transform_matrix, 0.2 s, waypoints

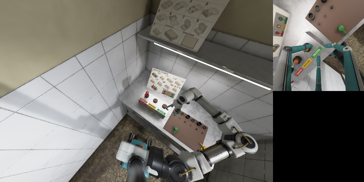R 466 -210 232, 4 4 -100, -99 16 -4, 52, tips 0 -32 199, 28 16 200, -28 16 200. Base. Camera 48 13 1095, 51 17 -85, 31 -95 -1
matrix: -0.162 -0.986 0.042 0.466 -0.986 0.164 0.038 -0.210 -0.045 -0.036 -0.998 0.232; gripper: 0.052; thumb: 0.000 -0.032 0.199; index: 0.028 0.016 0.200; middle: -0.028 0.016 0.200
base: 0.000 0.000 0.000

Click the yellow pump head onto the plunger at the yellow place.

matrix: -0.119 -0.992 0.040 0.437 -0.992 0.121 0.041 -0.268 -0.046 -0.035 -0.998 0.219; middle: -0.027 0.017 0.199
